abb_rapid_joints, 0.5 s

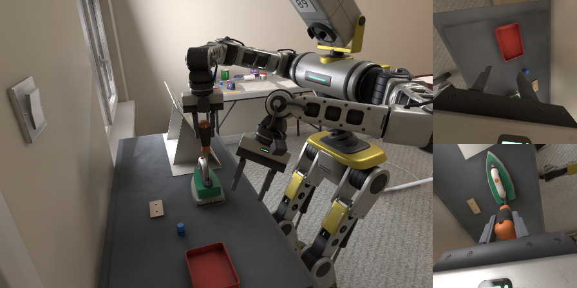R joints 106 4 -96 60 -74 93 163, 515 2 247, 0 1 -100, -96 29 0, 33. L joints 93 55 -88 109 73 -80 -71, 507 240 191, 41 2 -91, 74 -59 32, 54. Torso joints 400. Base. Camera 783 717 574, -35 -83 -43, -91 41 -4
T_ROB_R: MoveAbsJ [105.8,4.3,-96.4,60.4,-73.5,93.2,162.8], vmax, fine, tool0;
T_ROB_R: g_MoveTo 32.6;
T_ROB_L: MoveAbsJ [93.0,55.5,-88.4,108.8,72.9,-79.7,-71.5], vmax, fine, tool0;
T_ROB_L: g_MoveTo 53.9;
Set_torso [399.6];
Set_base [0.0,0.0,0.0];

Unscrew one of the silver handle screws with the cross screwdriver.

T_ROB_R: MoveAbsJ [104.9,4.2,-96.0,60.1,-74.2,93.4,153.7], vmax, fine, tool0;
T_ROB_R: g_MoveTo 0.3;
T_ROB_L: MoveAbsJ [93.0,55.4,-88.4,108.7,72.9,-79.7,-71.5], vmax, fine, tool0;
